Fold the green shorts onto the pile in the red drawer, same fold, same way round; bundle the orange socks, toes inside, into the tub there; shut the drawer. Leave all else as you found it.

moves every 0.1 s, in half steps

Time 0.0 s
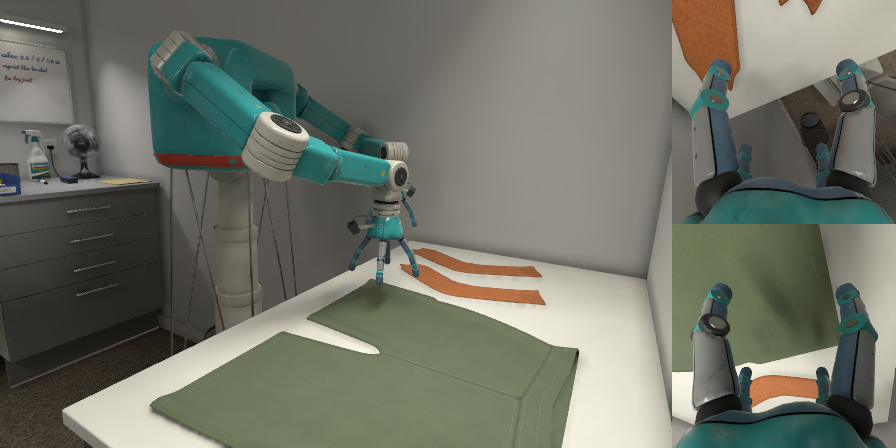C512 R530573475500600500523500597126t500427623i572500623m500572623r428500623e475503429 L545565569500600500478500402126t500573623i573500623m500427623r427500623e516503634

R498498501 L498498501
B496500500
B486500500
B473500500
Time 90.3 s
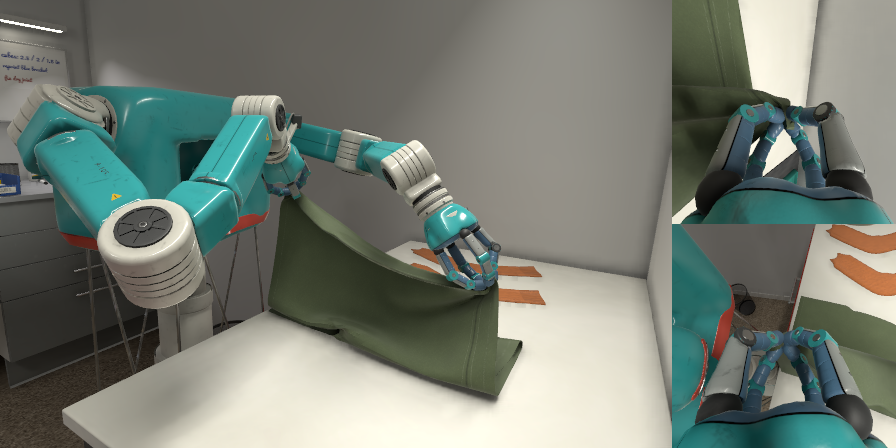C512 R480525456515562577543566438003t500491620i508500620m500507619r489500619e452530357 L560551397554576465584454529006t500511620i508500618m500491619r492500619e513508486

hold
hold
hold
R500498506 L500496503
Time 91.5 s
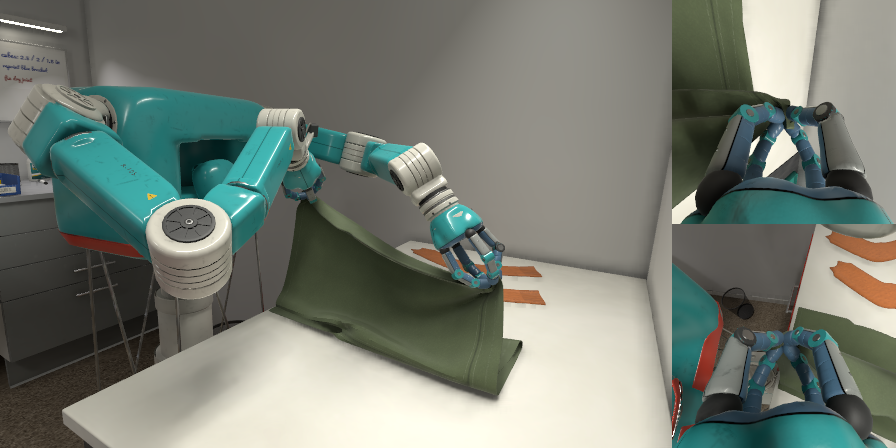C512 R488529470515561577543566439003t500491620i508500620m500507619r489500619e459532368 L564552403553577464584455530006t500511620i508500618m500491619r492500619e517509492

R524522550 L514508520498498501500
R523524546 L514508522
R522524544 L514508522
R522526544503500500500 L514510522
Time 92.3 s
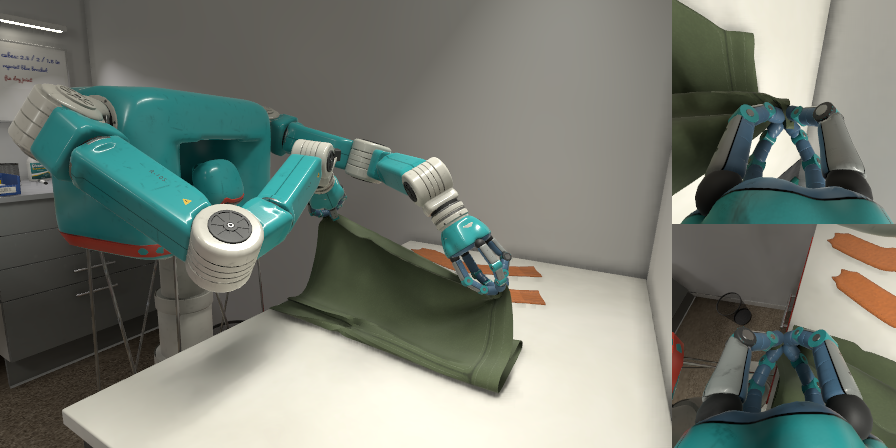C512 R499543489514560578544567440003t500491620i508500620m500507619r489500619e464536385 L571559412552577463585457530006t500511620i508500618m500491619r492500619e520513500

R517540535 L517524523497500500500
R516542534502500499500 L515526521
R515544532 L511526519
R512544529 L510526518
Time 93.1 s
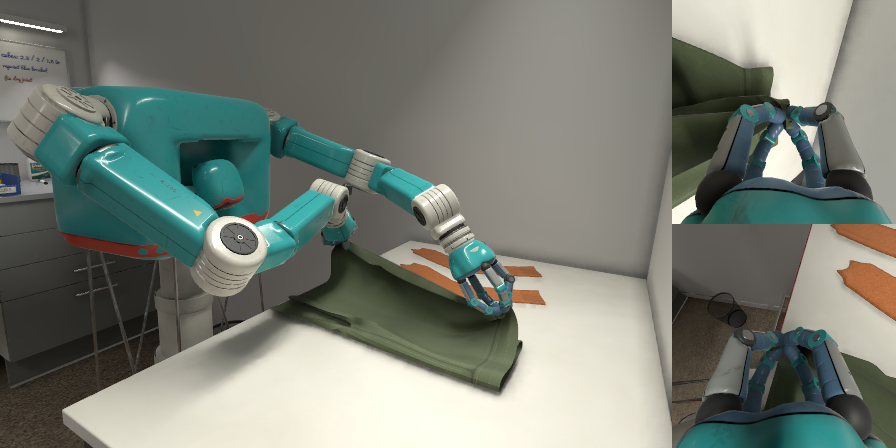C512 R506563501515560579544567441003t500491620i507500620m500507619r489500620e462543397 L577572420551577462585458531006t500511620i508500618m500491619r492500619e520520506

R507552523e490514522 L506530510
R504550517e490514522 L505530509497502500500
R505544515 L507526508
R502538511501500502500 L505520506
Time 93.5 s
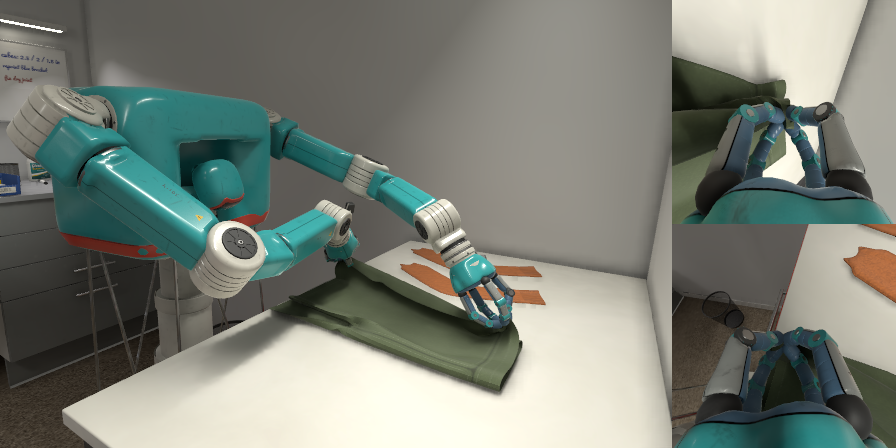C512 R508575505515559579545567441003t500491620i507500620m500507619r489500620e460546402 L579579422551576461586458530006t500511620i508500618m500491619r492500619e519524506

R499528508 L501516502
R500518506 L500510500
R498512504 L498506501
hold
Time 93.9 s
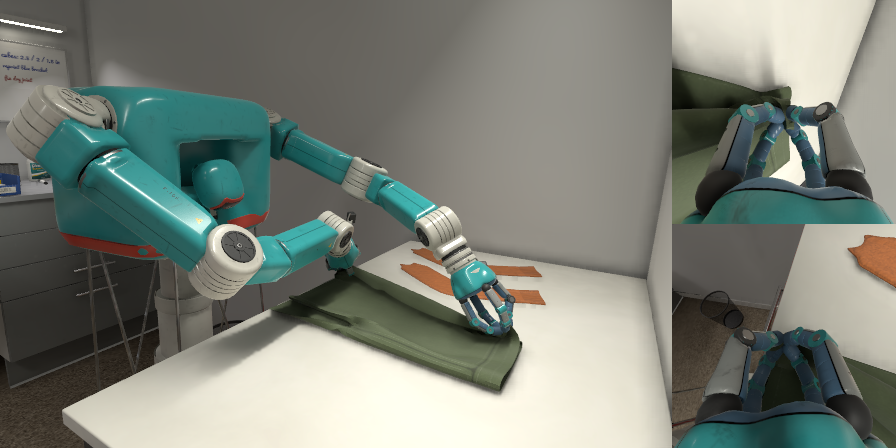C512 R508580506515559579544568441003t500491620i507500620m500507619r489500620e458548404 L579582423551576461586458530006t500511620i508500618m500491619r492500619e519525506

R497498503 L499498498
R497496503
hold
hold
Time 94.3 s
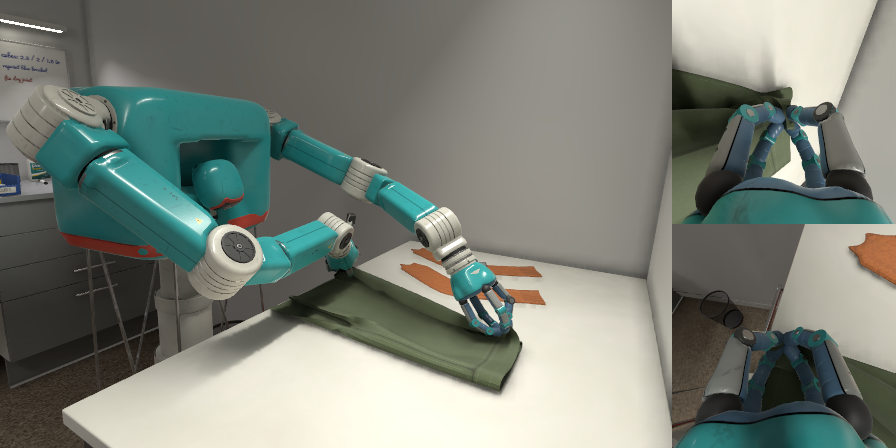C512 R508580506515559579544568441003t500491620i507500620m500507619r489500620e458548405 L579583423551576461586458530006t500511620i508500618m500491619r492500619e519525506

R500502500 L496500501
R502506499 L493504504t500481487m500526479r526500479
Rt500510492i483500486m500484488r519500487 L494502505t500489493i484500490m500517488r516500488
Rt500492500i505500499m500506500r497500499 L498496504t500506500i506500501m500495500r495500500
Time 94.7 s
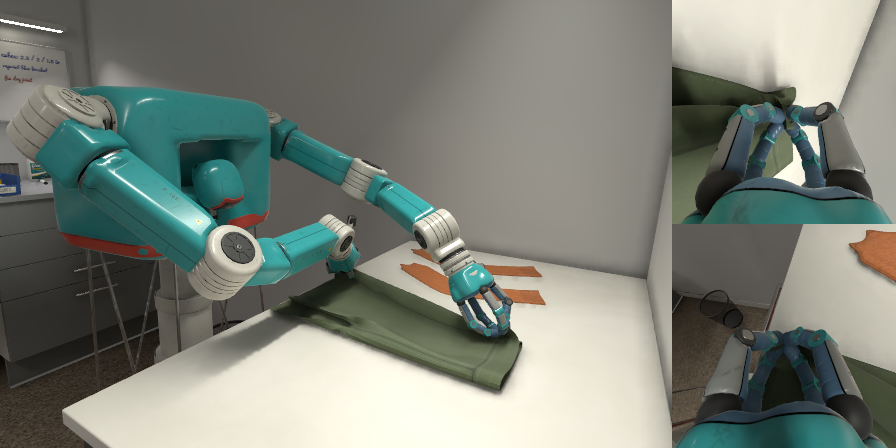C512 R509582506515559579544568441003t500490620i508500620m500507619r489500620e458548405 L579583423551576460586458530006t500511620i508500618m500491619r492500619e519526507

Rt500480503i522500503m500522504r481500503 Lt500519503i522500505m500479504r478500504
R500494500t500477504i527500504m500526504r478500503 Lt500521503i526500505m500476504r475500504
R500494500t500483503i522500504m500523504r480500503 L498494501i523500504m500479503r477500503
R499494498t500493501i511500502m500511502r490500502 Lt500506500i512500501m500490501r489500501
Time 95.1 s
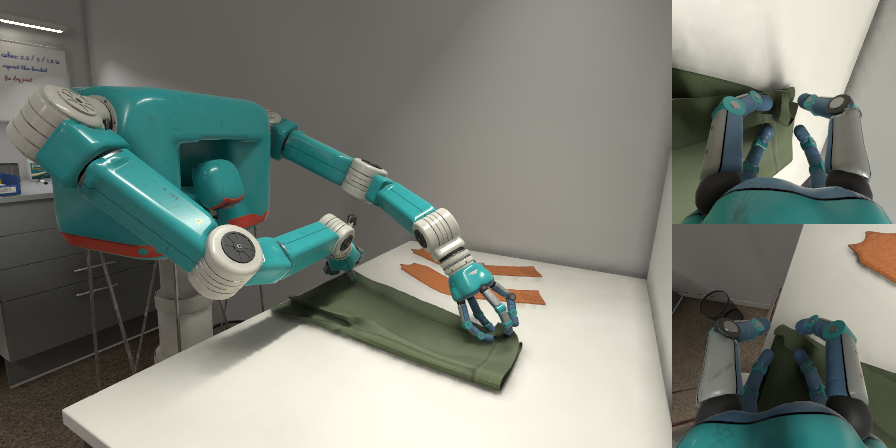C512 R509581506515559580544568442046t500469623i529500622m500529622r471500622e458548405 L579583423551576461586458530046t500531623i529500623m500471623r471500623e519526507

Rt500499500i503500501m500503501r497500501 L500494500t500501500i506500501r497500500
R500496500
R498494501 L497494500
hold
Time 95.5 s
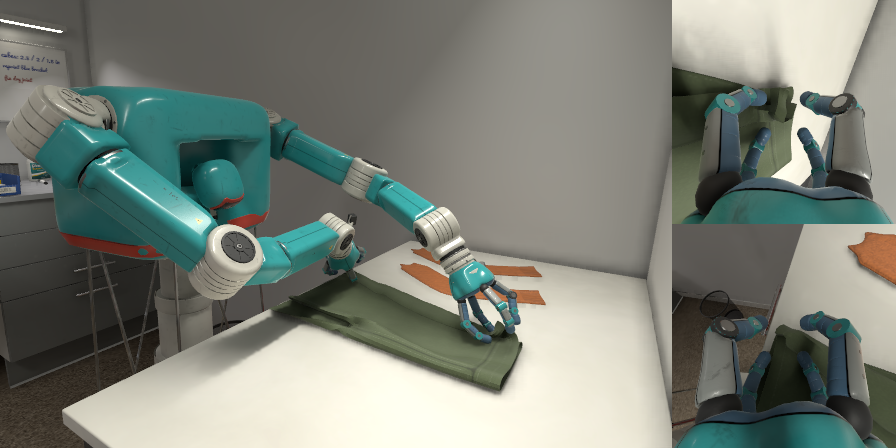C512 R509581506515559580544568442050t500468623i532500623m500532623r468500623e458548405 L579582423551576461586458530050t500532623i534500623m500468623r468500623e519525507

L498494501
R500496500
R500494500 L498494501i499500500
R498494501 L498494501
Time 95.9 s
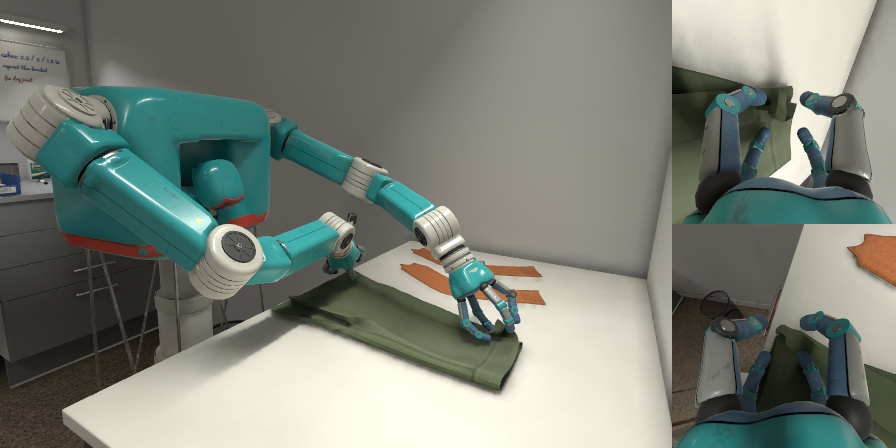C512 R509580506515559580544568442050t500468623i532500623m500532623r468500623e458548405 L579582423551576461586458530050t500532623i534500623m500468623r468500623e519525507

R498488501 L501490502i498500500
R497480503 L505484503
R498466504 L508476506
R497454505 L509468511
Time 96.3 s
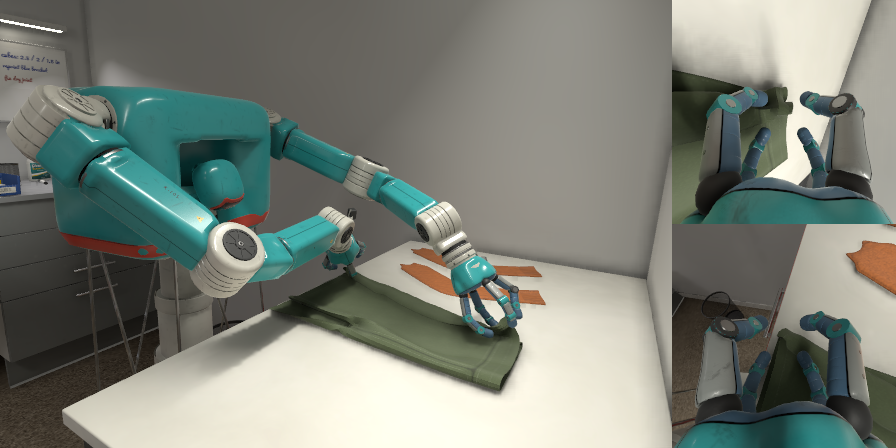C512 R509576507515559580544568442050t500468623i532500623m500532623r468500623e459546404 L580579424551576461586458530050t500532623i532500623m500468623r468500623e520524508

R498450504497500500500 L509462513
R497454503493500501500t500498500i502500500m500502500r498500500 L510460515501500502500t500502500i501500500m500499500r499500500
R497460500487500500500e524466500 L509464516504500505500
R496464495483500502500t500497500i503500500m500503500r497500500 L508466519508500509500t500503500i503500500m500497500r497500500
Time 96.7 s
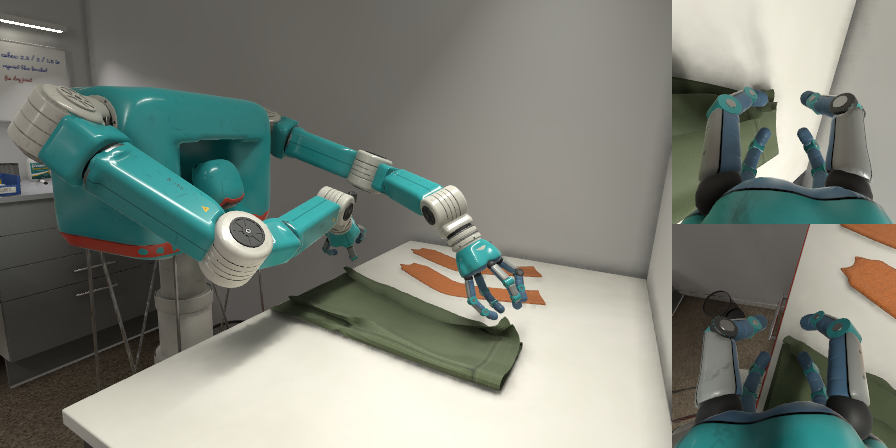C512 R509567507515563576544565438053t500467623i533500623m500533623r467500623e463541404 L582572427550578462586459530052t500533623i532500623m500467623r467500623e523520511

R497468490480500504500 L504468520509500511500
R495470485480502504500t500497500i503500500m500503500r497500500 L501470523510500512500t500503500i504500500m500496500r497500500
R493472482480500504500i503500500 L498472525510500512500
R492476478480500504500t500497500i504500500m500504500r496500500 L495472528510498512500t500503500i504500500m500497500r497500500
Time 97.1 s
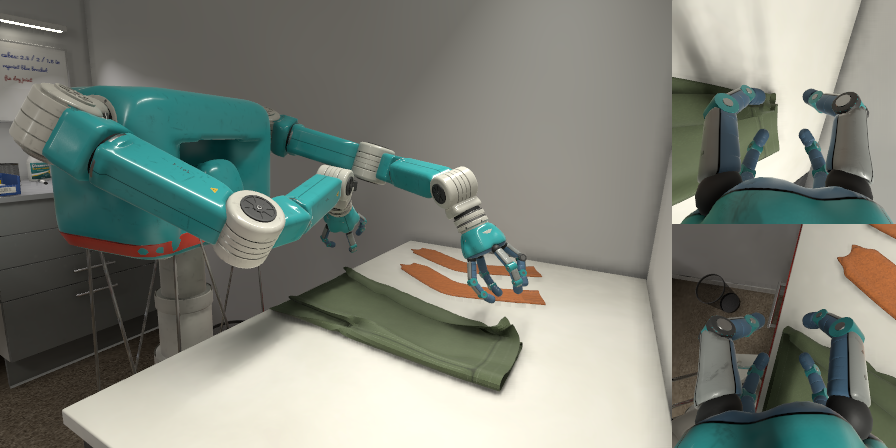C512 R508561503513574566542556429058t500464623i536500623m500536623r464500623e468533404 L583566432543584468590465527059t500536623i536500623m500464623r464500623e524515512

R492478472478500505500r497500500 L491472529510498512500
R491480468479500503500t500497500i503500500m500504500r496500500 L488476532512500511500t500503500i503500500m500497500r496500500
R490482464479500503500 L485480534512500511500
R489486459480500504500t500497500i503500500m500503500r497500500 L483480536509500511500t500503500i503500500m500496500r496500500
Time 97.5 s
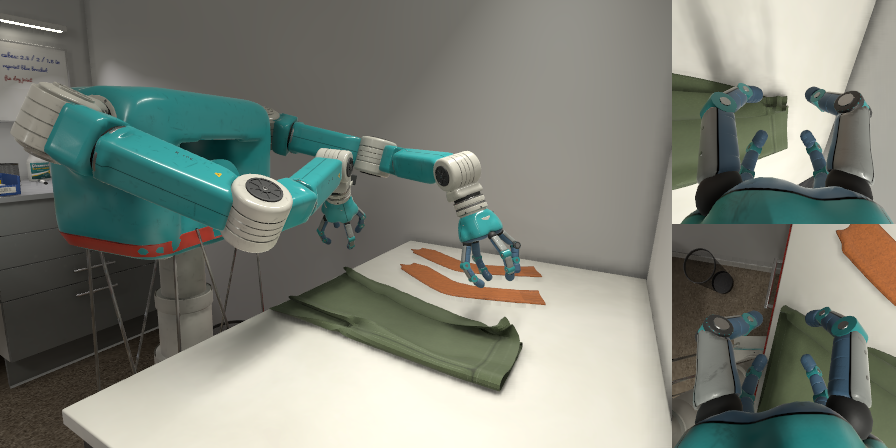C512 R506558496511584553540545420065t500461623i539500623m500539623r461500623e472527402 L580562439535590475592471525064t500539623i539500623m500461623r461500623e526511515

R490488461483500504500 L482484531509500511500
R493492464484500503500t500498500 L482488528508500509500t500502500
R493494474489500502500 L486490520505500506500
R494498484491500502500i501500500 L490494516504500505500i501500500
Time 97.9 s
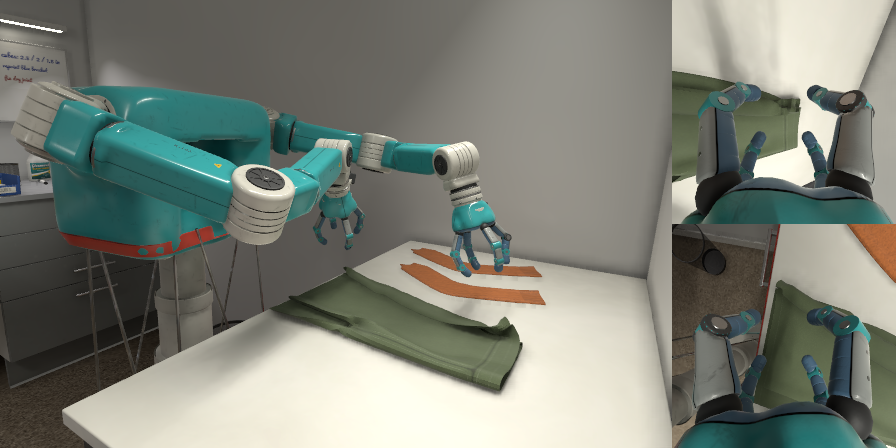C512 R504556488509590543539537416069t500459623i541500623m500541623r459500623e473523399 L577559445529594480594475524069t500541623i541500623m500459623r459500623e527509520

R496498493
R497498497
hold
hold
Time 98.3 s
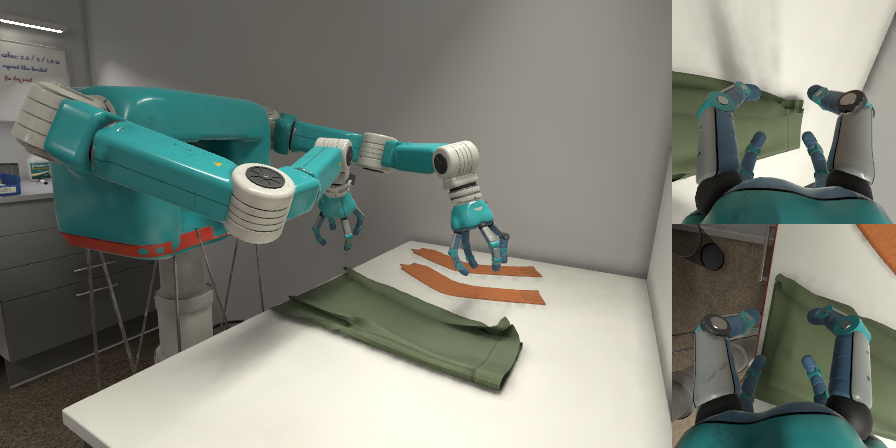C512 R504557487508591541539535415069t500459623i541500623m500541623r459500623e473523399 L576559446528594481594476523069t500541623i541500623m500459623r459500623e527509520

hold
hold
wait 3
R499498498499498498500t500492500i509500500m500509500r491500500 L497498500t500508500i508500500m500492500r492500500
R502500496499494498500t500483500i517500500m500517500r483500500 L495500504501500502500t500510500i510500500m500490500r490500500
